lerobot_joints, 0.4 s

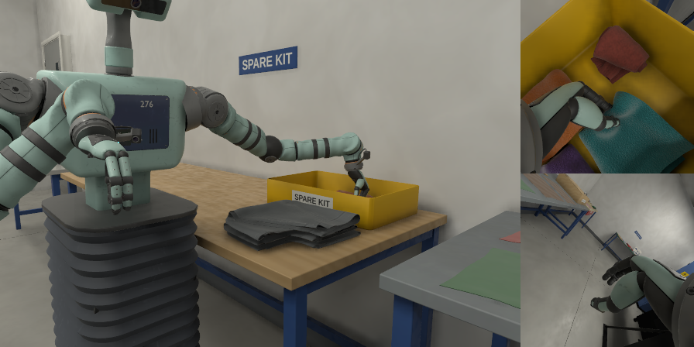R joints 41 34 -25 140 70 -150 115, 450 -169 221, 31 -4 -95, 94 -14 31, 37, tips 13 14 104, 17 64 105, 3 64 105. L joints -8 59 45 59 93 -105 75, 237 722 42, 21 -59 -78, -8 -80 59, 2, tips 12 -27 106, 17 -43 106, 2 -40 106. Torso joints 249. Base. Camera 972 -360 349, -75 65 -16, 66 75 0
{"right_j1.pos": 40.5, "right_j2.pos": 34.2, "right_j3.pos": -25.2, "right_j4.pos": 140.3, "right_j5.pos": 69.5, "right_j6.pos": -149.9, "right_j7.pos": 114.6, "right_grip.pos": 46, "right_thumb_x.pos": 12.8, "right_thumb_y.pos": 14.4, "right_thumb_z.pos": 104.3, "right_index_x.pos": 17.4, "right_index_y.pos": 63.7, "right_index_z.pos": 105.3, "right_middle_x.pos": 3.0, "right_middle_y.pos": 63.8, "right_middle_z.pos": 105.1, "left_j1.pos": -8.2, "left_j2.pos": 58.6, "left_j3.pos": 44.8, "left_j4.pos": 59.3, "left_j5.pos": 93.0, "left_j6.pos": -105.1, "left_j7.pos": 75.4, "left_grip.pos": 2, "left_thumb_x.pos": 12.1, "left_thumb_y.pos": -27.2, "left_thumb_z.pos": 105.7, "left_index_x.pos": 17.3, "left_index_y.pos": -42.9, "left_index_z.pos": 105.7, "left_middle_x.pos": 2.3, "left_middle_y.pos": -40.2, "left_middle_z.pos": 106.0, "t1.pos": 249.0, "forward.pos": 0.0, "left.pos": 0.0, "turn_left.pos": 0.0}

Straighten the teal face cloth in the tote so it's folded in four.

{"right_j1.pos": 40.5, "right_j2.pos": 34.2, "right_j3.pos": -25.2, "right_j4.pos": 140.4, "right_j5.pos": 69.5, "right_j6.pos": -149.9, "right_j7.pos": 114.6, "right_grip.pos": 46, "right_thumb_x.pos": 12.8, "right_thumb_y.pos": 14.5, "right_thumb_z.pos": 104.3, "right_index_x.pos": 17.3, "right_index_y.pos": 63.6, "right_index_z.pos": 105.3, "right_middle_x.pos": 3.2, "right_middle_y.pos": 64.5, "right_middle_z.pos": 105.0, "left_j1.pos": -7.5, "left_j2.pos": 59.4, "left_j3.pos": 43.4, "left_j4.pos": 58.2, "left_j5.pos": 92.7, "left_j6.pos": -106.1, "left_j7.pos": 75.2, "left_grip.pos": 0, "left_thumb_x.pos": 13.4, "left_thumb_y.pos": -44.1, "left_thumb_z.pos": 100.6, "left_index_x.pos": 16.7, "left_index_y.pos": -34.9, "left_index_z.pos": 102.7, "left_middle_x.pos": 3.5, "left_middle_y.pos": -35.4, "left_middle_z.pos": 103.3, "t1.pos": 249.0, "forward.pos": 0.0, "left.pos": 0.0, "turn_left.pos": 0.0}
